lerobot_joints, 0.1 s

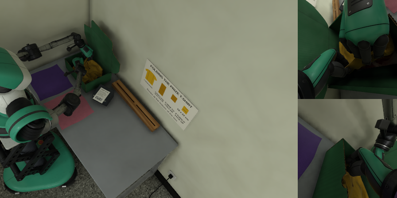R joints 64 -13 -81 38 93 -21 -52, 552 261 65, 30 29 -91, 21 91 36, 0, tips 10 43 123, 22 53 126, 3 56 127, -12 48 122, -28 50 109. L joints 62 23 -33 36 65 -71 -82, 648 281 66, 14 20 -97, -32 94 14, 1, tips 14 -38 125, 16 -56 125, 2 -53 126, -13 -47 121, -28 -49 110. Torso joints 312. Base. Camera -41 -822 1534, 48 30 -82, 74 -64 19
{"right_j1.pos": 63.7, "right_j2.pos": -12.9, "right_j3.pos": -81.1, "right_j4.pos": 37.7, "right_j5.pos": 92.6, "right_j6.pos": -21.0, "right_j7.pos": -51.9, "right_grip.pos": 0, "right_thumb_x.pos": 10.5, "right_thumb_y.pos": 42.9, "right_thumb_z.pos": 123.0, "right_index_x.pos": 21.6, "right_index_y.pos": 52.9, "right_index_z.pos": 125.7, "right_middle_x.pos": 3.2, "right_middle_y.pos": 56.4, "right_middle_z.pos": 126.6, "right_ring_x.pos": -12.4, "right_ring_y.pos": 48.0, "right_ring_z.pos": 122.1, "right_little_x.pos": -27.8, "right_little_y.pos": 49.6, "right_little_z.pos": 108.9, "left_j1.pos": 61.7, "left_j2.pos": 22.7, "left_j3.pos": -32.8, "left_j4.pos": 35.7, "left_j5.pos": 65.1, "left_j6.pos": -70.6, "left_j7.pos": -81.7, "left_grip.pos": 2, "left_thumb_x.pos": 13.8, "left_thumb_y.pos": -38.1, "left_thumb_z.pos": 125.1, "left_index_x.pos": 16.2, "left_index_y.pos": -55.9, "left_index_z.pos": 125.4, "left_middle_x.pos": 1.8, "left_middle_y.pos": -53.2, "left_middle_z.pos": 125.8, "left_ring_x.pos": -13.1, "left_ring_y.pos": -47.2, "left_ring_z.pos": 121.3, "left_little_x.pos": -27.6, "left_little_y.pos": -49.0, "left_little_z.pos": 109.6, "t1.pos": 311.9, "forward.pos": 0.0, "left.pos": 0.0, "turn_left.pos": 0.0}

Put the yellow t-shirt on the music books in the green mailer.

{"right_j1.pos": 63.4, "right_j2.pos": -13.6, "right_j3.pos": -81.8, "right_j4.pos": 36.1, "right_j5.pos": 96.6, "right_j6.pos": -19.8, "right_j7.pos": -56.0, "right_grip.pos": 0, "right_thumb_x.pos": 16.9, "right_thumb_y.pos": 56.1, "right_thumb_z.pos": 118.0, "right_index_x.pos": 20.1, "right_index_y.pos": 43.9, "right_index_z.pos": 121.8, "right_middle_x.pos": 4.0, "right_middle_y.pos": 49.2, "right_middle_z.pos": 123.4, "right_ring_x.pos": -12.1, "right_ring_y.pos": 47.5, "right_ring_z.pos": 121.5, "right_little_x.pos": -27.8, "right_little_y.pos": 50.1, "right_little_z.pos": 108.9, "left_j1.pos": 61.7, "left_j2.pos": 22.4, "left_j3.pos": -33.1, "left_j4.pos": 35.0, "left_j5.pos": 64.7, "left_j6.pos": -69.8, "left_j7.pos": -81.6, "left_grip.pos": 0, "left_thumb_x.pos": 19.3, "left_thumb_y.pos": -74.1, "left_thumb_z.pos": 107.2, "left_index_x.pos": 19.9, "left_index_y.pos": -36.5, "left_index_z.pos": 117.4, "left_middle_x.pos": 4.8, "left_middle_y.pos": -42.2, "left_middle_z.pos": 120.1, "left_ring_x.pos": -12.9, "left_ring_y.pos": -47.5, "left_ring_z.pos": 121.6, "left_little_x.pos": -27.6, "left_little_y.pos": -49.4, "left_little_z.pos": 109.6, "t1.pos": 311.6, "forward.pos": 0.0, "left.pos": 0.2, "turn_left.pos": 0.0}
